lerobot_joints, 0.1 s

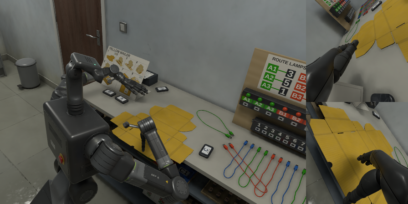R joints 51 31 -51 135 47 -93 34, 354 -41 914, 0 0 -100, 72 69 0, 96, tips 15 -12 123, 21 106 124, 4 106 125, -13 107 122, -28 104 102. L joints 69 62 -62 67 124 -61 -71, 570 380 913, 22 -19 -96, -48 83 -28, 30, tips 58 -102 75, 26 -141 100, 4 -153 102, -18 -145 97, -39 -120 89. Torso joints 262. Base. Camera -271 -792 1805, 55 63 -54, 78 -62 7
{"right_j1.pos": 50.6, "right_j2.pos": 31.4, "right_j3.pos": -51.2, "right_j4.pos": 135.2, "right_j5.pos": 46.7, "right_j6.pos": -93.1, "right_j7.pos": 33.9, "right_grip.pos": 100, "right_thumb_x.pos": 15.1, "right_thumb_y.pos": -12.2, "right_thumb_z.pos": 123.0, "right_index_x.pos": 21.1, "right_index_y.pos": 106.0, "right_index_z.pos": 124.1, "right_middle_x.pos": 4.0, "right_middle_y.pos": 106.1, "right_middle_z.pos": 125.3, "right_ring_x.pos": -12.5, "right_ring_y.pos": 106.8, "right_ring_z.pos": 121.6, "right_little_x.pos": -28.1, "right_little_y.pos": 104.4, "right_little_z.pos": 102.2, "left_j1.pos": 68.6, "left_j2.pos": 62.1, "left_j3.pos": -62.3, "left_j4.pos": 67.3, "left_j5.pos": 124.0, "left_j6.pos": -60.7, "left_j7.pos": -71.2, "left_grip.pos": 31, "left_thumb_x.pos": 58.2, "left_thumb_y.pos": -102.5, "left_thumb_z.pos": 75.2, "left_index_x.pos": 26.3, "left_index_y.pos": -140.9, "left_index_z.pos": 100.4, "left_middle_x.pos": 4.4, "left_middle_y.pos": -153.5, "left_middle_z.pos": 102.3, "left_ring_x.pos": -17.7, "left_ring_y.pos": -145.2, "left_ring_z.pos": 97.3, "left_little_x.pos": -39.3, "left_little_y.pos": -120.0, "left_little_z.pos": 89.0, "t1.pos": 262.2, "forward.pos": 0.0, "left.pos": 0.0, "turn_left.pos": 0.0}

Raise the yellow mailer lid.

{"right_j1.pos": 50.6, "right_j2.pos": 31.4, "right_j3.pos": -51.2, "right_j4.pos": 135.2, "right_j5.pos": 46.7, "right_j6.pos": -93.1, "right_j7.pos": 33.9, "right_grip.pos": 100, "right_thumb_x.pos": 29.6, "right_thumb_y.pos": -2.7, "right_thumb_z.pos": 124.5, "right_index_x.pos": 21.6, "right_index_y.pos": 111.5, "right_index_z.pos": 122.1, "right_middle_x.pos": 4.0, "right_middle_y.pos": 109.2, "right_middle_z.pos": 124.8, "right_ring_x.pos": -12.5, "right_ring_y.pos": 107.7, "right_ring_z.pos": 121.1, "right_little_x.pos": -28.1, "right_little_y.pos": 104.3, "right_little_z.pos": 102.2, "left_j1.pos": 68.6, "left_j2.pos": 62.0, "left_j3.pos": -62.3, "left_j4.pos": 67.2, "left_j5.pos": 124.0, "left_j6.pos": -60.7, "left_j7.pos": -71.2, "left_grip.pos": 30, "left_thumb_x.pos": 56.1, "left_thumb_y.pos": -103.6, "left_thumb_z.pos": 74.9, "left_index_x.pos": 26.6, "left_index_y.pos": -142.1, "left_index_z.pos": 98.2, "left_middle_x.pos": 4.4, "left_middle_y.pos": -153.8, "left_middle_z.pos": 101.7, "left_ring_x.pos": -17.6, "left_ring_y.pos": -145.2, "left_ring_z.pos": 97.6, "left_little_x.pos": -39.0, "left_little_y.pos": -119.8, "left_little_z.pos": 88.3, "t1.pos": 262.2, "forward.pos": -0.1, "left.pos": -0.1, "turn_left.pos": 0.0}
